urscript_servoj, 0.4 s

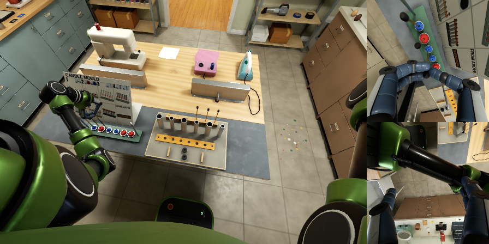R joints 29 79 128 20 115 -14, 234 -342 1587, 0 0 -100, 100 0 0, 126, tips 0 -75 146, 12 74 147, -12 74 147. L joints 48 23 90 38 -100 115, 482 570 1064, -2 1 -100, 88 -47 -3, 1, tips 0 10 130, 12 -5 129, -12 -12 131. Torso joints 779. Base. Head 10 59. Camera 101 13 1769, 51 9 -86, 18 -98 0
servoj([0.5009, 1.3872, 2.2329, 0.3487, 2.0034, -0.2444]) # right
rq_move(0) # right
set_thumb([0.000, -0.075, 0.146]) # right
set_index([0.012, 0.074, 0.147]) # right
set_middle([-0.012, 0.074, 0.147]) # right
servoj([0.8390, 0.4008, 1.5753, 0.6631, -1.7414, 2.0147]) # left
rq_move(253) # left
set_thumb([0.000, 0.010, 0.130]) # left
set_index([0.012, -0.005, 0.129]) # left
set_middle([-0.012, -0.012, 0.131]) # left
set_torso([0.779])
set_base([0.000, 0.000, 0.0000])
set_head([0.1824, 1.0258])

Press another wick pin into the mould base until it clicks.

servoj([0.8464, 0.3883, 1.5608, 0.6781, -1.7147, 1.9928]) # left
rq_move(255) # left
set_thumb([0.000, 0.007, 0.128]) # left
set_middle([-0.012, -0.004, 0.127]) # left
set_base([0.000, 0.000, -0.0001])
set_head([0.1814, 1.0256])
